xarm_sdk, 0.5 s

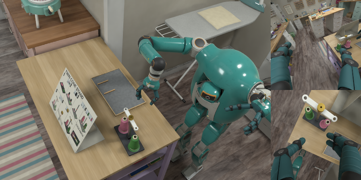R 493 -134 1085, 27 6 -96, 43 -90 6, 57, tips 0 -38 145, 12 37 147, -12 36 147. L 355 297 1314, 90 -24 -37, -35 -89 -28, 126, tips 0 75 145, 12 -74 147, -12 -74 147. Base. Camera 1137 537 2207, -43 -51 -75, -81 58 7
right.set_servo_cartesian([493.3, -133.7, 1085.2, 176.2, -15.9, 26.9])
right.set_gripper_position(385)
right.move_thumb(0.0, -37.6, 145.3)
right.move_index(11.5, 36.5, 146.9)
right.move_middle(-11.5, 36.5, 146.9)
left.set_servo_cartesian([354.8, 297.4, 1313.5, -143.0, -62.0, -55.3])
left.set_gripper_position(850)
left.move_thumb(0.0, 75.1, 145.4)
left.move_index(11.5, -74.1, 146.5)
left.move_middle(-11.5, -74.1, 146.5)
base.move(0.0, 0.0, 0.0)

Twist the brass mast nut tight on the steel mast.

right.set_servo_cartesian([472.4, -138.2, 1087.4, 175.5, -18.4, 27.1])
right.set_gripper_position(403)
right.move_thumb(0.0, -38.6, 145.3)
right.move_index(11.5, 37.3, 146.9)
right.move_middle(-11.5, 37.3, 146.9)
left.set_servo_cartesian([355.1, 297.6, 1313.2, -143.1, -62.0, -55.2])
base.move(0.0, 0.1, 0.0)
